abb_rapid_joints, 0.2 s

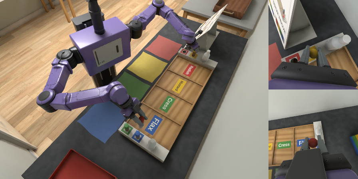R joints 93 42 99 103 -89 -80 65, 613 -85 1046, 61 26 -75, 39 -92 0, 30. L joints 77 117 92 119 28 89 62, 322 654 912, 12 57 -81, 98 -21 0, 27. Torso joints 708. Base. Camera 864 -283 1800, -47 30 -83, 56 83 -3
T_ROB_R: MoveAbsJ [92.9,41.5,99.2,103.1,-89.3,-80.4,64.8], vmax, fine, tool0;
T_ROB_R: g_MoveTo 29.6;
T_ROB_L: MoveAbsJ [76.9,117.0,91.8,118.9,27.9,89.1,62.2], vmax, fine, tool0;
T_ROB_L: g_MoveTo 26.8;
Set_torso [708.4];
Set_base [0.0,0.0,0.0];

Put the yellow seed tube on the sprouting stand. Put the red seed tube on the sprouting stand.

T_ROB_R: MoveAbsJ [93.0,41.5,99.2,103.1,-89.2,-80.5,64.9], vmax, fine, tool0;
T_ROB_R: g_MoveTo 19.7;
T_ROB_L: MoveAbsJ [76.1,116.7,91.2,118.8,27.7,88.0,63.5], vmax, fine, tool0;
T_ROB_L: g_MoveTo 16.8;
Set_torso [707.5];
